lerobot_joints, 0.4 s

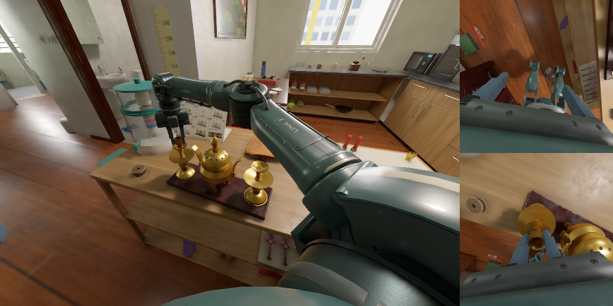R joints 101 16 -104 39 -75 91 43, 634 -202 202, 0 0 -100, -37 -93 0, 29. L joints 108 43 -65 118 -59 114 -95, 314 160 356, 0 0 -100, 0 -100 0, 110. Torso joints 335. Base. Head -37 36. Camera 99 -53 518, 65 -49 -59, -60 -80 0
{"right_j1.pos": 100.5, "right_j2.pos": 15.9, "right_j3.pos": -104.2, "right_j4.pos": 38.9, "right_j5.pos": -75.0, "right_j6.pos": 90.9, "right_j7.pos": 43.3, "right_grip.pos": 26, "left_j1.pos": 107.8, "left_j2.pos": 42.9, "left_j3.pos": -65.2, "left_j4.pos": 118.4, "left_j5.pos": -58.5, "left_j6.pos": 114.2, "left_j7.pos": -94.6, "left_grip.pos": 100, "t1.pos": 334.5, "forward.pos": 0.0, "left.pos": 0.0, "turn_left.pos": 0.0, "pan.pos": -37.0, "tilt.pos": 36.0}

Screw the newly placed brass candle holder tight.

{"right_j1.pos": 100.8, "right_j2.pos": 15.6, "right_j3.pos": -105.8, "right_j4.pos": 38.5, "right_j5.pos": -73.4, "right_j6.pos": 90.3, "right_j7.pos": 95.5, "right_grip.pos": 22, "left_j1.pos": 107.7, "left_j2.pos": 42.9, "left_j3.pos": -65.2, "left_j4.pos": 118.3, "left_j5.pos": -58.6, "left_j6.pos": 114.3, "left_j7.pos": -94.7, "left_grip.pos": 100, "t1.pos": 334.4, "forward.pos": 0.0, "left.pos": 0.3, "turn_left.pos": 0.0, "pan.pos": -36.9, "tilt.pos": 36.1}
